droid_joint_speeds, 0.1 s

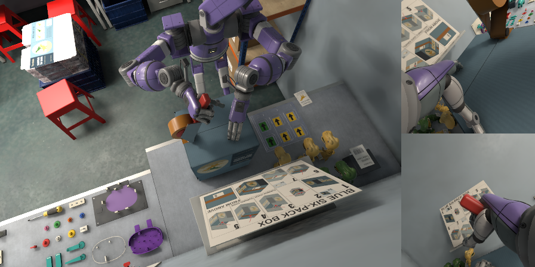R joints 132 50 -70 96 70 -42 100, 619 -105 1409, 42 86 -28, 90 -37 22, 16, tips 3 10 124, 21 41 65, 5 40 64, -10 47 68. L joints 124 18 -70 85 72 -84 39, 573 -32 1177, 1 0 -100, -90 44 -1, 96, tips 17 36 107, 21 -130 107, 4 -130 108, -12 -131 105. Torso joints 436. Base. Camera 931 -192 2097, -35 1 -94, 23 97 -8

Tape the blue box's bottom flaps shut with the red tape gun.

[0.03, -0.02, -0.01, 0.01, -0.09, -0.07, 0.05, 0.83, 0.000, 0.000, 0.000, 0.000, 0.000, 0.000, 0.000, 0.000, 0.000, 0.000, 0.000, 0.000, 0.00, 0.00, 0.00, -0.01, 0.00, 0.00, 0.00, 0.00, 0.000, 0.000, 0.000, 0.000, 0.000, 0.000, 0.011, -0.016, -0.006, 0.000, 0.000, 0.000, 0.000, 0.000, 0.000, 0.00]
